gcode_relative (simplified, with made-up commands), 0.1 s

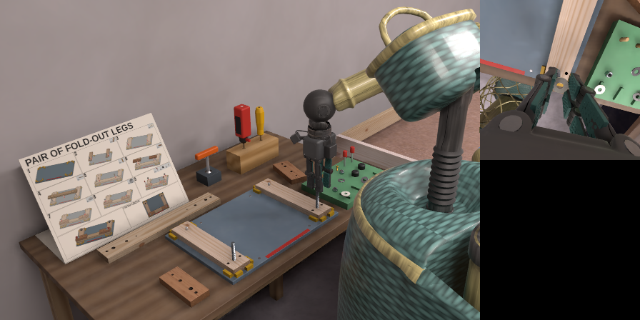R 586 -181 116, 0 -1 -100, 21 -98 0, 22. Camera -418 644 862, 77 -44 -46, -52 -85 -5

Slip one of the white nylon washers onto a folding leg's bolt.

G91 G1 X-0.7 Y0.9 Z-1.2 A0.0 B0.0 C0.0 S12.0
